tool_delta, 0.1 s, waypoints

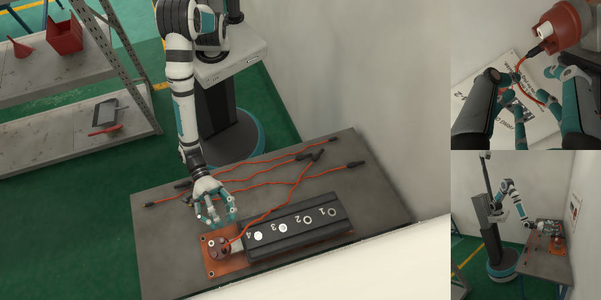R -84 807 155, 42 16 -90, 90 10 43, 55, tips 0 -28 147, 48 -4 148, 16 22 147, -42 31 149, -26 -9 147. Base. Camera 1828, -8 89 45, 100 9 0

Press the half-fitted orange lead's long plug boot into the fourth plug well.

R495511489492503482488t500500500i483498499m500500500r522492498l499500500 B500500500
